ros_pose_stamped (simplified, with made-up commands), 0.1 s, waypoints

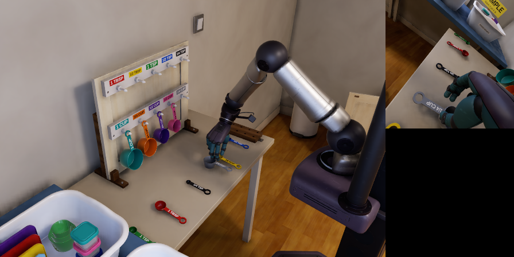R 490 108 78, 0 0 -100, -13 99 0, 26, tips 15 27 125, 23 68 125, 6 68 126, -10 40 66, -22 39 59. Base. Camera -231 987 904, 60 -60 -52, -70 -71 1
pose: {position: {x: 0.4903, y: 0.1076, z: 0.0784}, orientation: {x: -0.063, y: 0.998, z: 0.002, w: 0.002}}
gripper: {position: 0.0259}
thumb: {thumb_x: 0.0149, thumb_y: 0.0267, thumb_z: 0.1246}
index: {index_x: 0.0233, index_y: 0.0675, index_z: 0.1254}
middle: {middle_x: 0.0063, middle_y: 0.0676, middle_z: 0.1257}
ring: {ring_x: -0.0096, ring_y: 0.0402, ring_z: 0.0658}
little: {little_x: -0.0216, little_y: 0.0387, little_z: 0.0591}
base: {forward: 0.0000, left: 0.0000, turn_left: 0.000}

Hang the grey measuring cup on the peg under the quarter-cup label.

pose: {position: {x: 0.4894, y: 0.1082, z: 0.0419}, orientation: {x: -0.063, y: 0.998, z: 0.002, w: 0.001}}
thumb: {thumb_x: 0.0148, thumb_y: 0.0268, thumb_z: 0.1246}
index: {index_x: 0.0228, index_y: 0.0682, index_z: 0.1256}
middle: {middle_x: 0.0063, middle_y: 0.0682, middle_z: 0.1258}
ring: {ring_x: -0.0097, ring_y: 0.0401, ring_z: 0.0658}
little: {little_x: -0.0213, little_y: 0.0390, little_z: 0.0584}
base: {forward: -0.0004, left: -0.0002, turn_left: 0.000}
